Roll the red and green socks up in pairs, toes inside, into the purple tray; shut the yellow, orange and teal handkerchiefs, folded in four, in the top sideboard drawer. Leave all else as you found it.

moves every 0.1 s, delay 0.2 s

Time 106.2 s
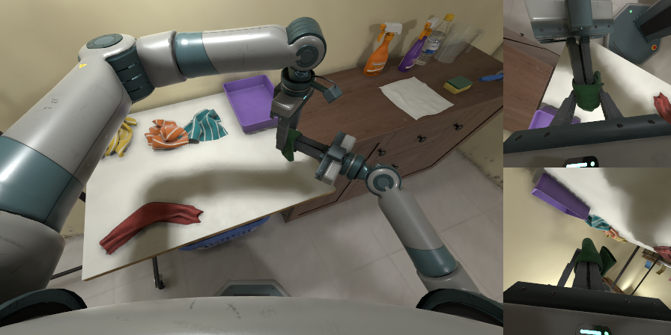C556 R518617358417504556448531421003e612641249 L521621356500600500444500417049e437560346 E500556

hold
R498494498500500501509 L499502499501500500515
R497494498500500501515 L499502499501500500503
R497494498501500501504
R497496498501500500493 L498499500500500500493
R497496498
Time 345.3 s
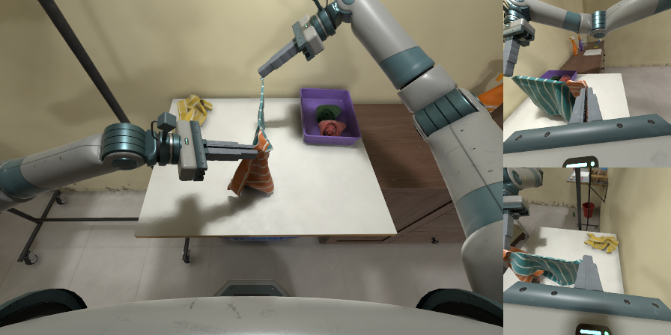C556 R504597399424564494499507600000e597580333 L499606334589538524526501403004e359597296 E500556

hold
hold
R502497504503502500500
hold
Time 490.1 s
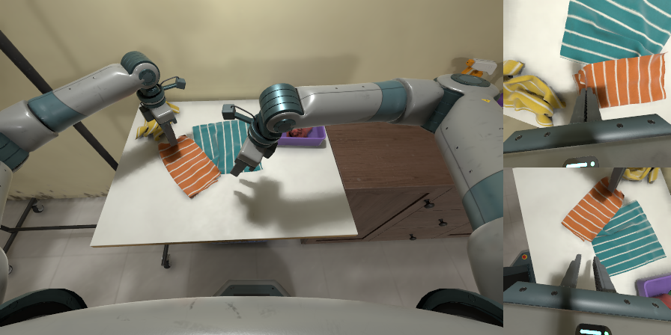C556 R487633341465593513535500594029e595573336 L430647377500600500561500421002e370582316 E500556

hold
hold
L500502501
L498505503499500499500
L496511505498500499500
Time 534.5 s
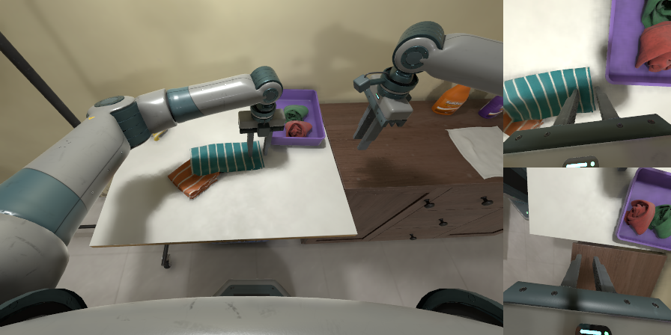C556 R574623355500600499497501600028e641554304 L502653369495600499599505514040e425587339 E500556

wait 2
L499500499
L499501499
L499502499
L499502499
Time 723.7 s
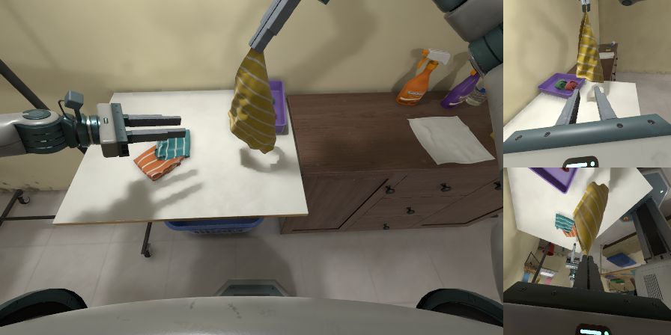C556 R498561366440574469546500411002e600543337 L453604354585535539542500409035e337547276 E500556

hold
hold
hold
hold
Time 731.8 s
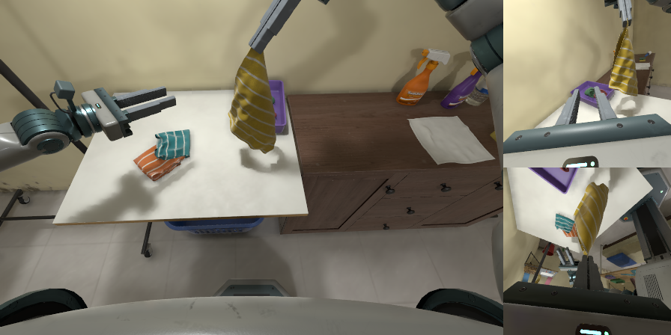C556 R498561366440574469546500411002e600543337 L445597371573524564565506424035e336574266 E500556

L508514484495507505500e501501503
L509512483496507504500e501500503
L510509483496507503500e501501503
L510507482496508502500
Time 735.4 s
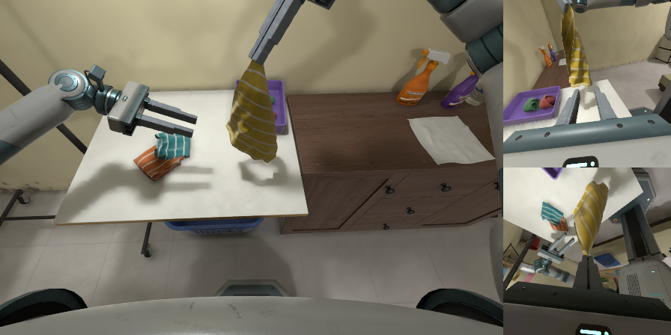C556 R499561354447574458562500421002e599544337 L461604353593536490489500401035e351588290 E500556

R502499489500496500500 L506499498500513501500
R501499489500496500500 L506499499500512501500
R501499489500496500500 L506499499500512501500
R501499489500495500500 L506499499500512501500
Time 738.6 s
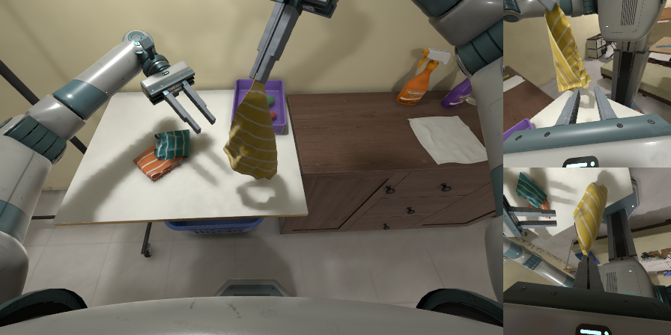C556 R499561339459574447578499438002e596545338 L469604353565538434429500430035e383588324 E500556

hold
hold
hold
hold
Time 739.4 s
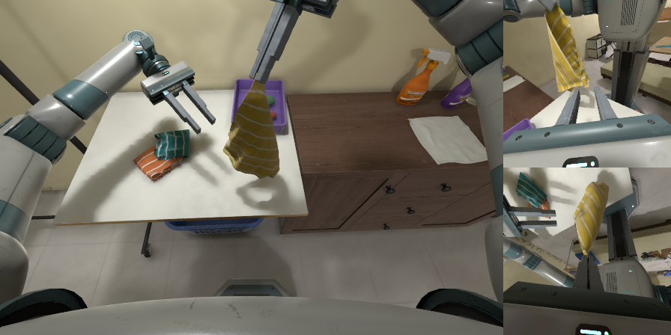C556 R499561339459574447578499438002e596545338 L469604353565538434429500430035e383588324 E500556

hold
hold
hold
hold
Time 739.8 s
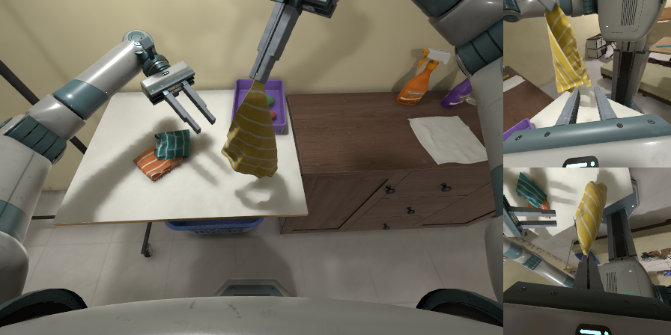C556 R499561339459574447578499438002e596545338 L469604353565538434429500430035e383588324 E500556

hold
hold
hold
hold
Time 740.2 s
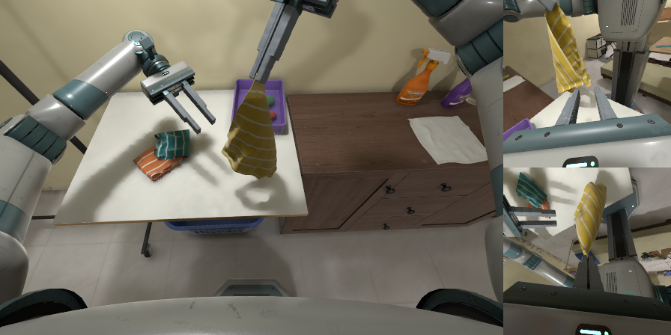C556 R499561339459574447578499438002e596545338 L469604353565538434429500430035e383588324 E500556

hold
hold
hold
hold
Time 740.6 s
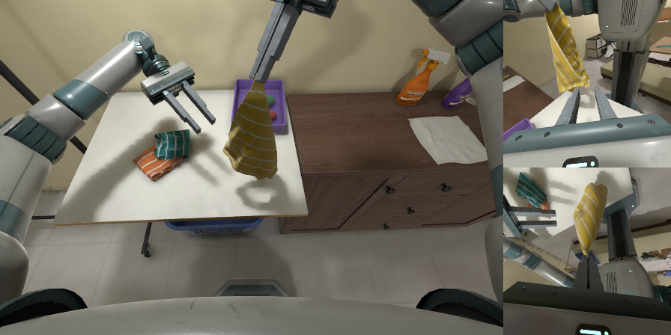C556 R499561339459574447578499438002e596545338 L469604353565538434429500430035e383588324 E500556

hold
hold
hold
hold
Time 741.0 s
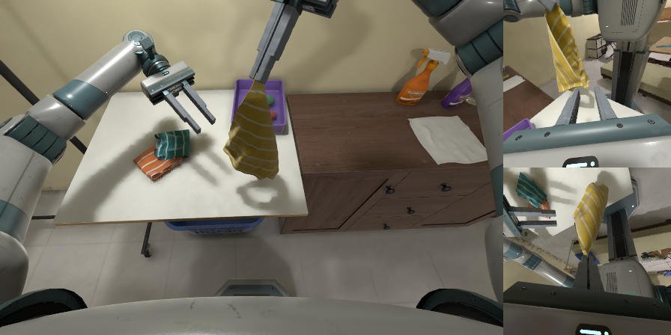C556 R499561339459574447578499438002e596545338 L469604353565538434429500430035e383588324 E500556

hold
hold
hold
hold
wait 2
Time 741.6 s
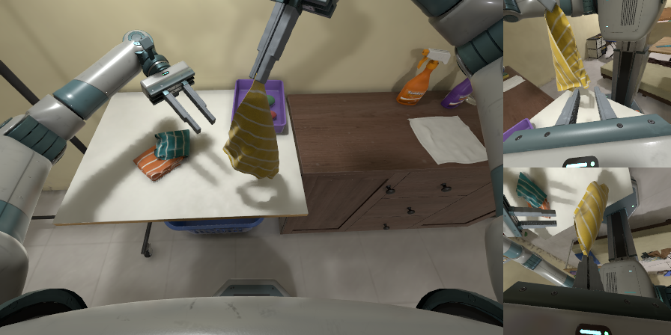C556 R499561339459574447578499438002e596545338 L469604353565538434429500430035e383588324 E500556

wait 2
L503501497
L506502495500501500497
L509505492
L511506490
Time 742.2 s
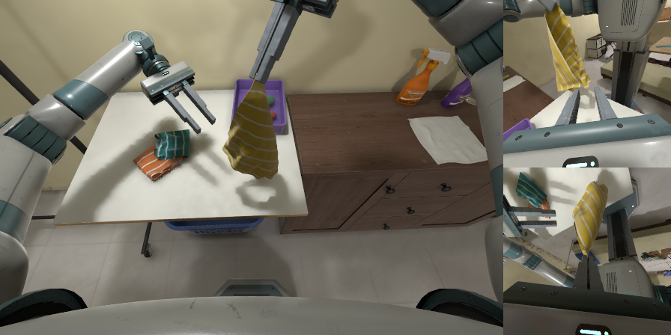C556 R499561339459574447578499438002e596545338 L469604353565538434429500430035e384588324 E500556

L513507489
L513507488500499500495
L513507487
L513507487
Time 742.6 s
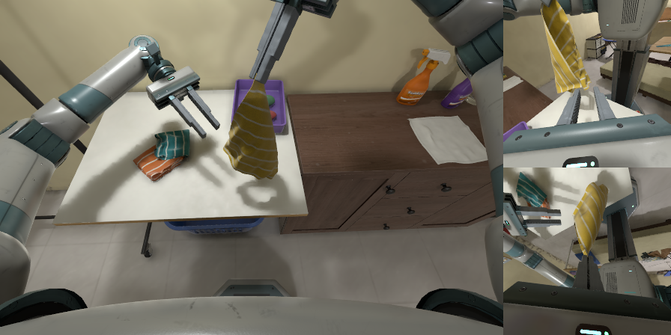C556 R499561339459574447578499438002e596545338 L473607350564538433428500431027e384591323 E500556

L512507487
L513507487
L512507486e502504499
L512506486
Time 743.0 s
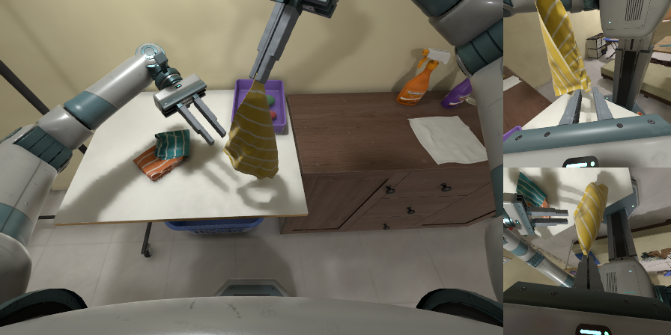C556 R499561339459574447578499438002e596545338 L477609346565538434429500430027e384593321 E500556

L509505487
L507504490
L504501493
hold
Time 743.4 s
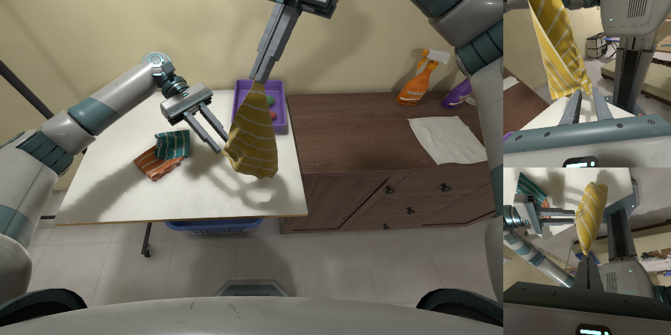C556 R499561339459574447578499438002e596545338 L481612341565538434429500430027e384595320 E500556

hold
L501499499
hold
hold
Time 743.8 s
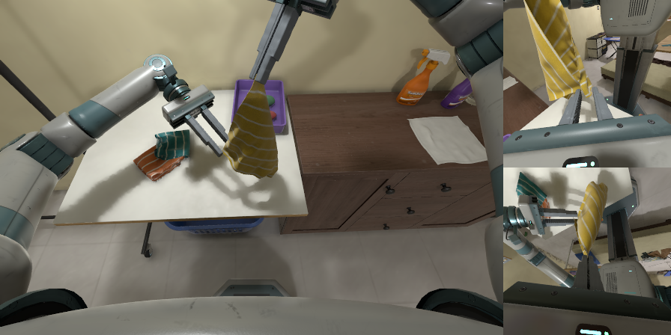C556 R499561339459574447578499438002e596545338 L481612341565538434429500430027e384595320 E500556

hold
hold
hold
hold
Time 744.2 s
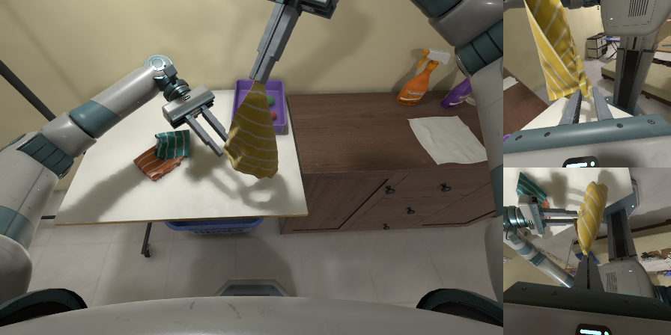C556 R499561339459574447578499438002e596545338 L482612341565538434429500430027e384595320 E500556

hold
L500500498500500500488
L500500498500500500481
L499500497
hold
L500499498501500500495
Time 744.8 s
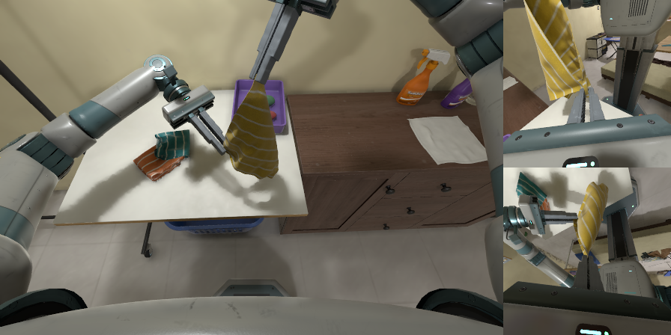C556 R499561339459574447578499438002e596545338 L481613340565538434429500430009e383596320 E500556

L500499498501500500495
hold
hold
L501499499
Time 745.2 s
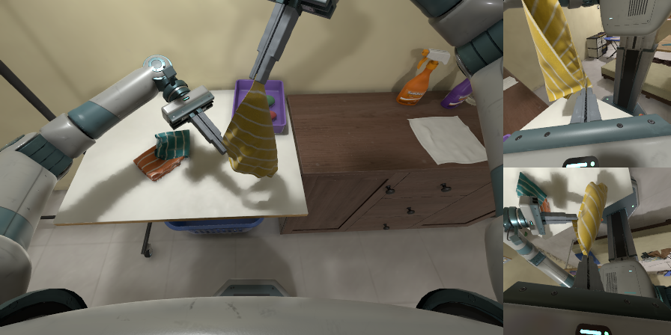C556 R499561339459574447578499438002e596545338 L481613340565538434429500430002e383596319 E500556

hold
hold
hold
hold
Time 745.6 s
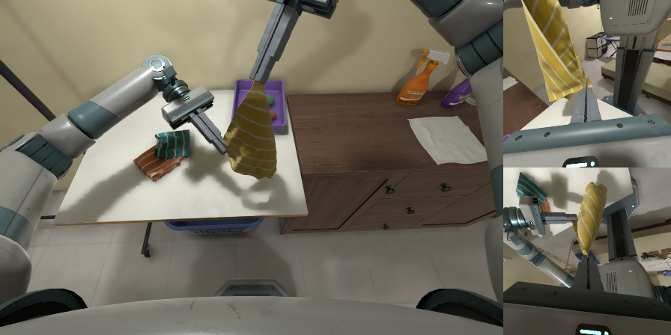C556 R499561339459574447578499438002e596545338 L481613340565538434429500430002e383596319 E500556

hold
hold
hold
hold
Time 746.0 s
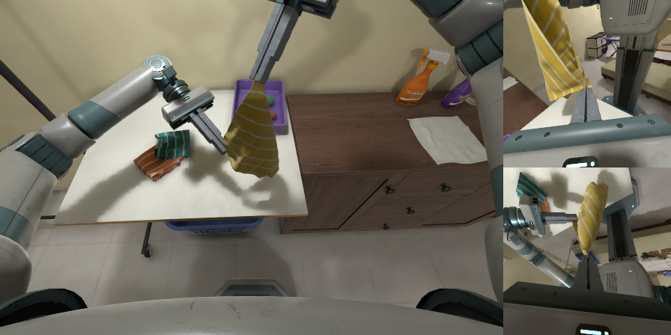C556 R499561339459574447578499438002e596545338 L481613340565538434429500430002e383596319 E500556

hold
hold
hold
hold
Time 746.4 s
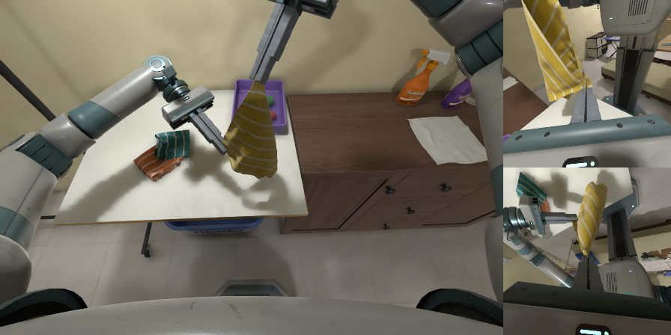C556 R499561339459574447578499438002e596545338 L481613340565538434429500430002e383596319 E500556

hold
hold
hold
hold
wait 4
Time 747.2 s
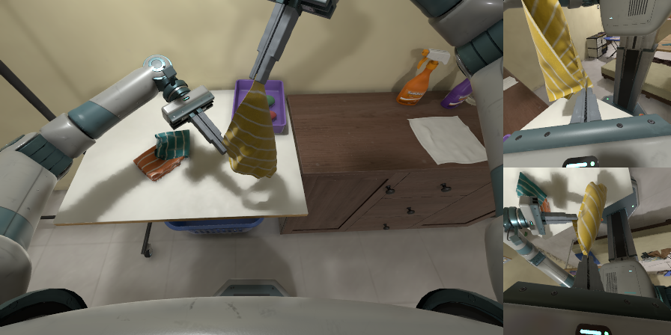C556 R499561339459574447578499438002e596545338 L481613340565538434429500430002e383596319 E500556

hold
hold
hold
hold
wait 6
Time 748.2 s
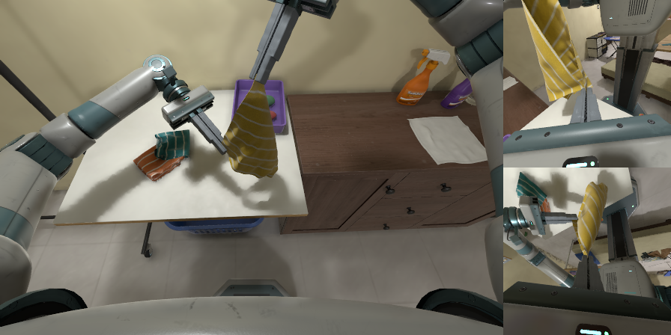C556 R499561339459574447578499438002e596545338 L481613340565538434429500430002e383596319 E500556

hold
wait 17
R501500499501501501500 L498498499501499503500
R502501500501503501500 L496496500503496505500
R503503501502505501500 L494493501506493508500
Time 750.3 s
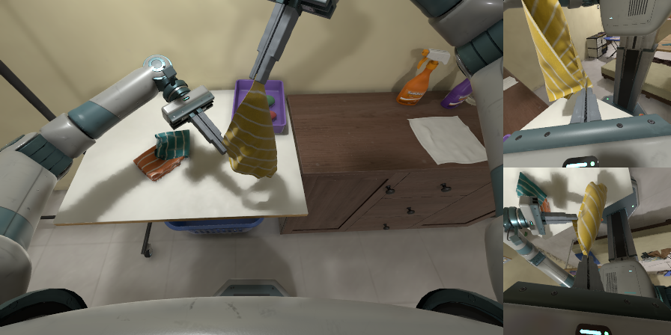C556 R499561339458574448578500437002e596545338 L481613340565540435429500430002e383595319 E500556

R504505502502507501500 L492492502508491510500
R504506503502508502500 L491490503509490512500
R505507503502509502500 L491490503509489513500
R505507504502509502500 L491489503509489513500
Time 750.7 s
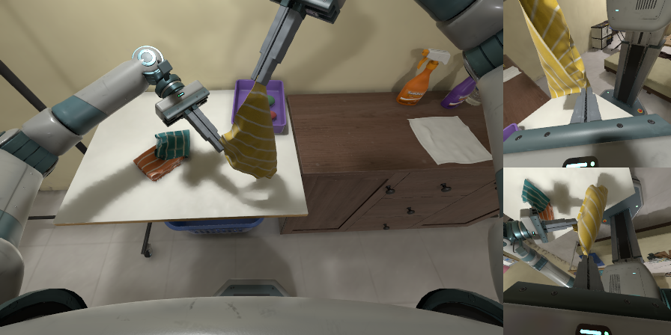C556 R500563340454575452573502432002e601546336 L479610341565551444436498423002e376590318 E500556

R505507503502509502500 L490489503509489512500
R505507503502509502500 L490489503510489512500
R505507503503509501500 L491489503510489512500
R506507503503509501500 L491489503509489513500
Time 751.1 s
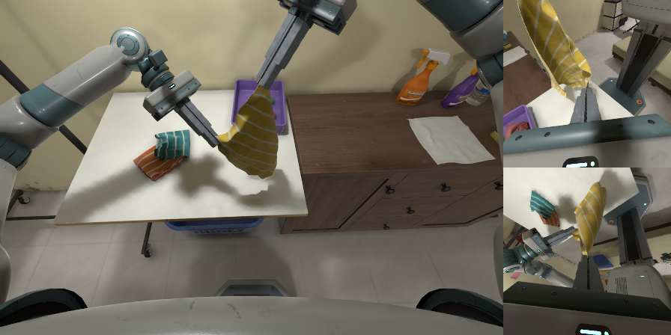C556 R502566342447574459565506425002e607549333 L475607342563567460447498415002e370582316 E500556

R506508503503508501500 L492489503509489513500e491473501
R506508503502508502500 L491489503509489513500
R506508503502509502500 L491488503509489513500
R506508503502509502500 L491488503509489513500
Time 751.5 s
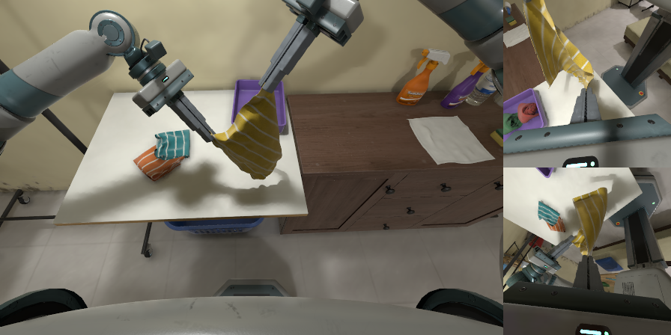C556 R504569344442575467557509419002e613550330 L472603344556580476459501409002e366572316 E500556

R506508503502509502500 L492487503510490513500
R506509503502509502500 L492487503510490513500
R506509503503509502500 L492487504509489512500
R507509504503509501500 L492486504509489512500
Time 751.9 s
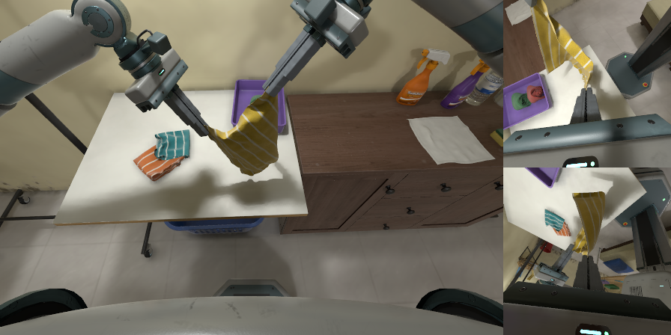C556 R506572345437574476548512413002e619553326 L469600345544589492471507405002e365564317 E500556

R506509503503509501500 L492486504509489513500
R506510503502509501500e514503489 L492486503510489513500
R507511503502509502500e514505488 L492486503510489513500
R508511504502509502500e515506487 L493485503509489513500
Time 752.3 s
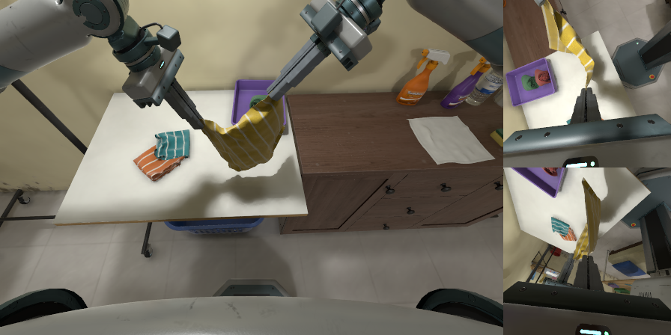C556 R508575347434574485538515409002e624554322 L466595347530595508482514403002e367556320 E500556

R507510504502509502500e513507488 L493485503509490513500
R507511503502509501500e513506488 L493485504509490513500
R507511503502508501500e513505488 L492485504509490513500
R506509502502507501500e511505489 L493487503508491511500e518475511
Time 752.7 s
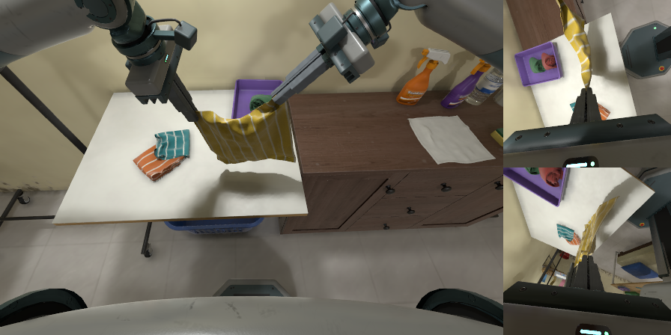C556 R510580348432573494528518406002e629556317 L463590349514597522492523403002e373547325 E500556

R504507501502505501500 L495490501506493508500e514476507
R503503500 L497494500504495505500
R501501500501502500500 L498497500
hold
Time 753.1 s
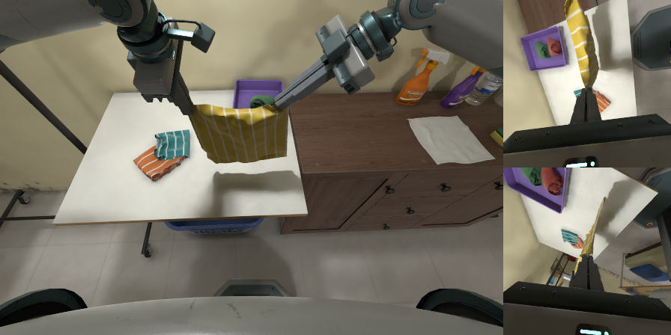C556 R512583349431572500521520404002e632557314 L461587350501595530498530405002e378539328 E500556

R499499499 L499499499
R499499499500500500500
hold
hold
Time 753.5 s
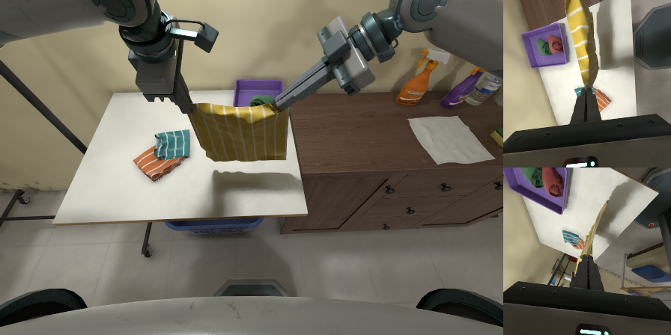C556 R512583349431572501520521404002e633557314 L461586350500595531499531405002e379539328 E500556

hold
hold
hold
hold
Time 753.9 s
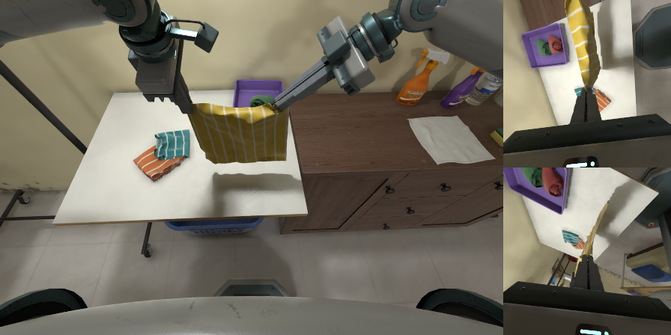C556 R512583350431572501520521404002e633557314 L461586350500595531499531405002e378538328 E500556

hold
hold
hold
hold
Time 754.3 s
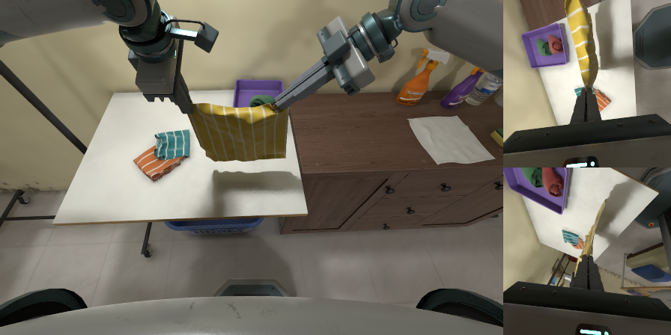C556 R512583350431572501520521404002e633557314 L461586350500595531499531405002e378539328 E500556

hold
hold
hold
hold
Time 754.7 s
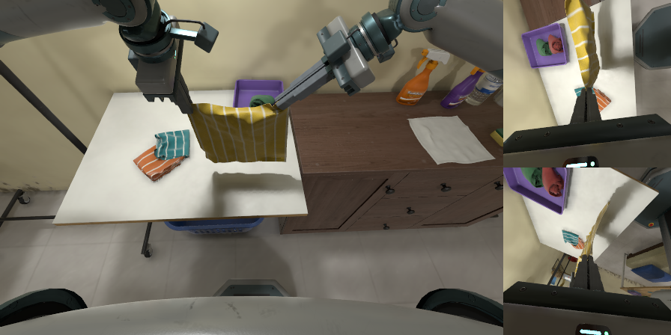C556 R512583350431572501520521404002e633557314 L461586350500595531499531405002e378539328 E500556

hold
hold
hold
hold
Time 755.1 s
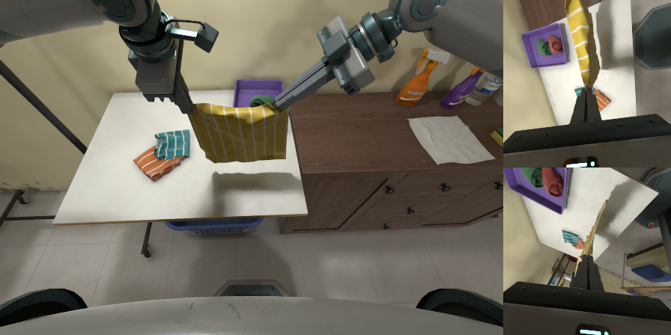C556 R512583350431572501520521404002e633557314 L461586350500595531499531405002e378539328 E500556

hold
hold
hold
hold
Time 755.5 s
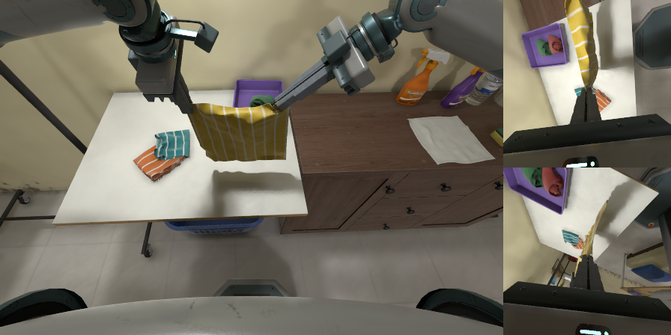C556 R512583350431572501520521404002e633557314 L461586350500595531499531405002e378539328 E500556

hold
hold
hold
hold
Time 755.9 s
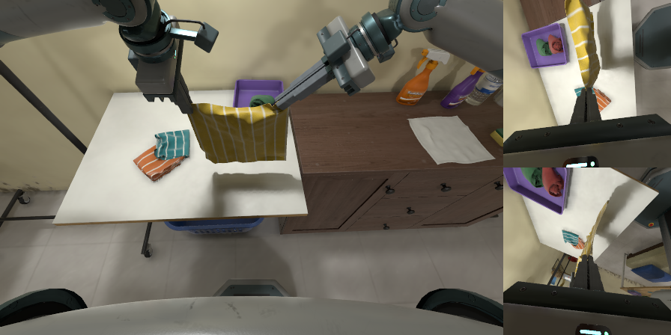C556 R512583350431572501520521404002e633557314 L461586350500595531499531405002e378539328 E500556

R500503490 L499503491e498496498
R499507482 L499508482499500500500e496490496
R499513473499500500500 L498513473498500500500e495494496
R499517469498500500500 L498517469497500500500e496502498
R499520472 L498520471496500499500e498511499
R499522478498500500500 L498522477496500499500e496513499
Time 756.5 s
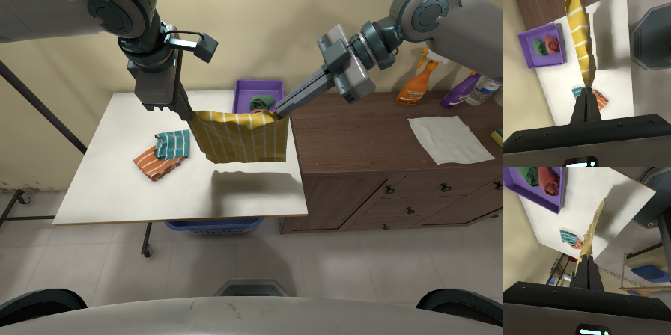C556 R512586343431572501520520404002e635559311 L461590344500596530499530404002e377536327 E500556

R500522486498500500500 L498523485496500500500
R500523493497500500500 L499523492496500500500
R500524503497500500500 L500523502496500500500
R500525513497500500500 L500523511497500500500
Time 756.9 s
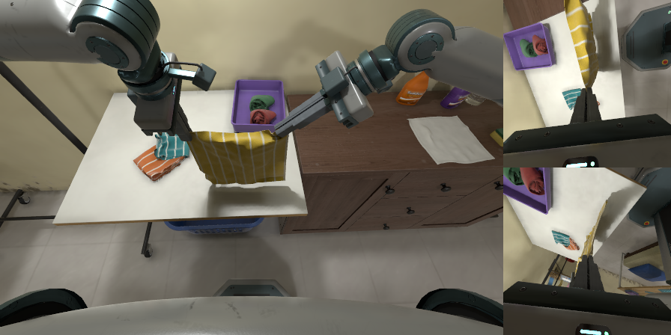C556 R512594337431572499520518404002e637563309 L460598337500597525499525403002e377541327 E500556

R499525520498500500500 L499523517497500500500
R499524524498500500500 L499523520498500500500
R500523524498501499500 L500522521498500500500
R500522524498501499500 L500521522498500499500
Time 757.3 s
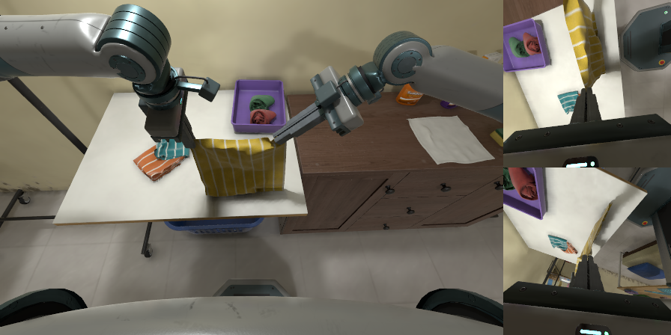C556 R512604343430572496520514403002e635568310 L460607342500598520499520402002e376547327 E500556

R500521523498501500500 L500521522498500500500
R500521524498500500500 L499520522498500500500
R500520525498500500500 L500520523498500500500
R500520526498500500500 L500519524498500500500
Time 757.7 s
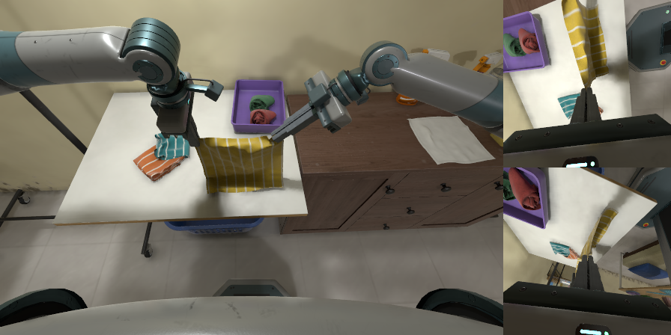C556 R512611350431572494520511403002e631573312 L460614349500598518499518402002e377553328 E500556

R500520525498501500500 L500519524498500500500
R499520525498501500500 L500519523498500499500
R500520525498501500500 L500519523
R500520525498500500500e483508512 L500519523499500500500
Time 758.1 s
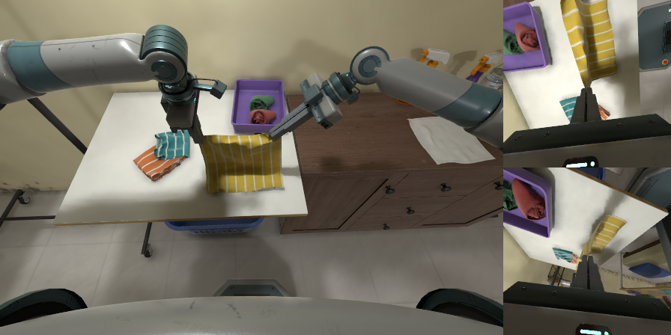C556 R512618359430571491520508402002e627577315 L461621357500599514499514401002e378557328 E500556

R500520525498500499500 L500519524499500500500e509516504
R500520525498500499500 L500519524498500500500
R500520524497501499500 L500519523
R500520524 L500519523499500500500
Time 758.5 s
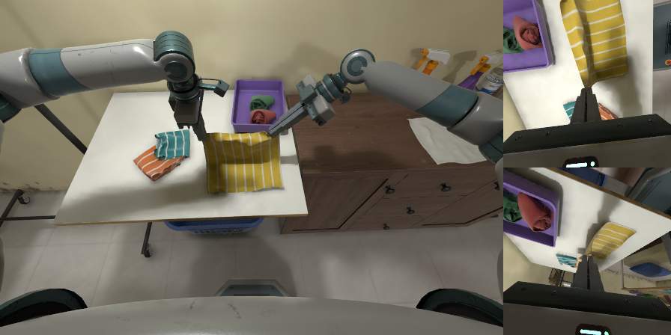C556 R512625369431571489521505402002e621579319 L461628366500599512499512401002e381562330 E500556

R500520525498501500500 L500519523499500500500
R500519524498500500500 L500518523499500500500
R500516521498500500500 L500515520499500500500
R500512515 L500511515
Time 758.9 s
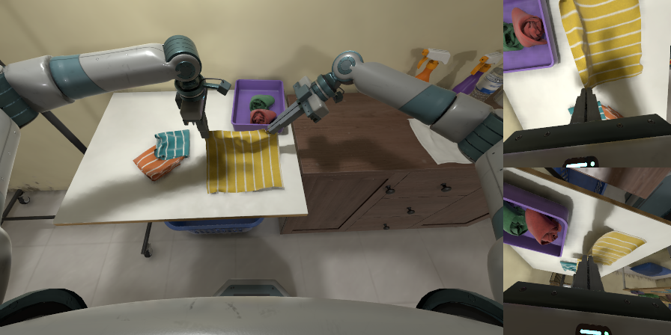C556 R512633377431571487520502402002e615583323 L461635374500600509499509400002e385565331 E500556

R500507508 L500506508
R500502503
hold
hold
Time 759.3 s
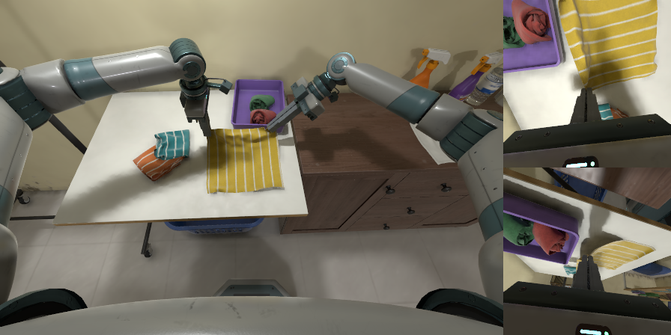C556 R512637382431571486520500402002e611584324 L461639379500600508499508400002e387567332 E500556

L500500499
hold
R499499499 L499500499
R498499500
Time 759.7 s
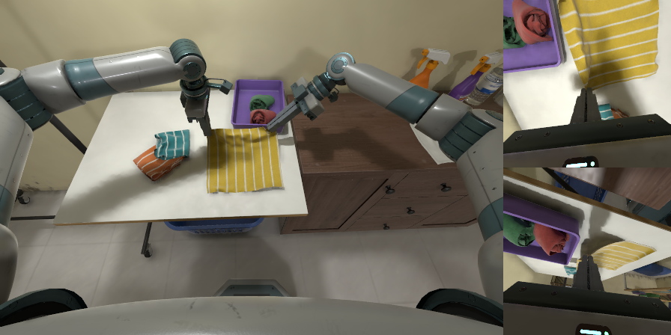C556 R512637383431571486520501402002e611584324 L461639380500600509499509400002e387567332 E500556

hold
hold
hold
R500496494 L500496495500499500500
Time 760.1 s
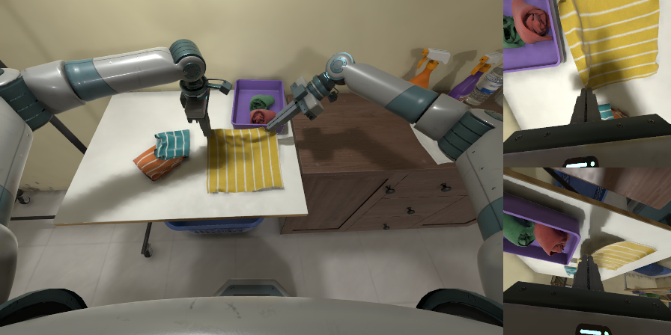C556 R512637383431571486520500402002e610585325 L461639380500600509499509400002e386567332 E500556

R501492488502500499500 L500493490501499500500
R502488482504499498500 L501489483502498500500
R502486476505499498500 L502487478503497500500
R503486473505499498500 L502487475503497500500
